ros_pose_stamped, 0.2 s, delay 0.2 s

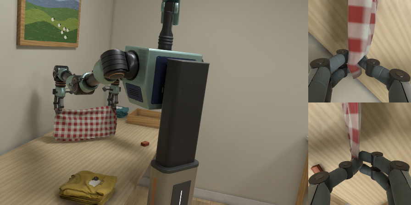R 675 -149 215, 0 0 -100, 100 -3 0, 0, tips 0 -6 143, 12 6 144, -12 6 144. L 687 208 199, 1 0 -100, -100 4 -1, 0, tips 0 5 142, 12 -6 145, -12 -8 145. Base. Camera -924 846 646, 75 -63 -19, -62 -77 12
right_pose: {position: {x: 0.6749, y: -0.1490, z: 0.2150}, orientation: {x: -0.719, y: -0.695, z: 0.001, w: 0.000}}
right_gripper: {position: 0.0000}
right_thumb: {thumb_x: 0.0000, thumb_y: -0.0063, thumb_z: 0.1427}
right_index: {index_x: 0.0115, index_y: 0.0064, index_z: 0.1443}
right_middle: {middle_x: -0.0115, middle_y: 0.0058, middle_z: 0.1438}
left_pose: {position: {x: 0.6866, y: 0.2079, z: 0.1995}, orientation: {x: -0.694, y: 0.720, z: -0.002, w: 0.002}}
left_gripper: {position: 0.0000}
left_thumb: {thumb_x: 0.0000, thumb_y: 0.0051, thumb_z: 0.1420}
left_index: {index_x: 0.0115, index_y: -0.0065, index_z: 0.1445}
left_middle: {middle_x: -0.0115, middle_y: -0.0079, middle_z: 0.1449}
base: {forward: 0.0000, left: 0.0000, turn_left: 0.000}

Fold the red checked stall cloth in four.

right_pose: {position: {x: 0.6697, y: -0.1421, z: 0.2203}, orientation: {x: -0.719, y: -0.695, z: 0.000, w: -0.003}}
right_thumb: {thumb_x: 0.0000, thumb_y: 0.0123, thumb_z: 0.1317}
right_index: {index_x: 0.0115, index_y: -0.0082, index_z: 0.1372}
right_middle: {middle_x: -0.0115, middle_y: -0.0086, middle_z: 0.1369}
left_pose: {position: {x: 0.6814, y: 0.2141, z: 0.2019}, orientation: {x: -0.694, y: 0.720, z: -0.005, w: 0.003}}
left_thumb: {thumb_x: 0.0000, thumb_y: -0.0128, thumb_z: 0.1320}
left_index: {index_x: 0.0115, index_y: 0.0094, index_z: 0.1366}
left_middle: {middle_x: -0.0115, middle_y: 0.0089, middle_z: 0.1371}
base: {forward: 0.0001, left: -0.0002, turn_left: 0.001}
